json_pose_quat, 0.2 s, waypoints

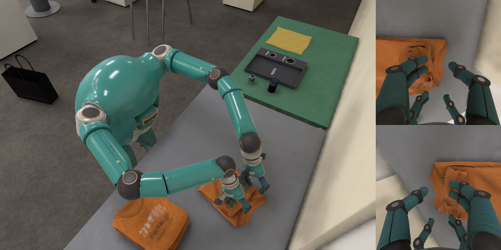R 687 -138 80, 37 -2 -93, -90 23 -37, 40, tips 0 -29 146, 12 28 147, -12 28 147. L 711 -33 79, 34 -13 -93, 91 -20 36, 40, tips 0 29 146, 12 -28 147, -12 -28 147. Base. Camera 710 -526 1000, -34 53 -78, 84 54 0
{"right": {"position": [0.687, -0.138, 0.080], "rotation": [0.142, -0.609, 0.770, -0.127], "gripper": 0.040, "thumb": [0.000, -0.029, 0.146], "index": [0.012, 0.028, 0.147], "middle": [-0.012, 0.028, 0.147]}, "left": {"position": [0.711, -0.033, 0.079], "rotation": [0.162, 0.768, 0.613, 0.094], "gripper": 0.040, "thumb": [0.000, 0.029, 0.146], "index": [0.012, -0.028, 0.147], "middle": [-0.012, -0.028, 0.147]}, "base": [0.000, 0.000, 0.000]}

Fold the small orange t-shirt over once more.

{"right": {"position": [0.682, -0.136, 0.080], "gripper": 0.047, "thumb": [0.000, -0.035, 0.146], "index": [0.012, 0.034, 0.147], "middle": [-0.012, 0.034, 0.147]}, "left": {"position": [0.707, -0.032, 0.079], "rotation": [0.157, 0.769, 0.613, 0.091], "gripper": 0.047, "thumb": [0.000, 0.035, 0.146], "index": [0.012, -0.034, 0.147], "middle": [-0.012, -0.034, 0.147]}, "base": [-0.001, 0.000, 0.000]}
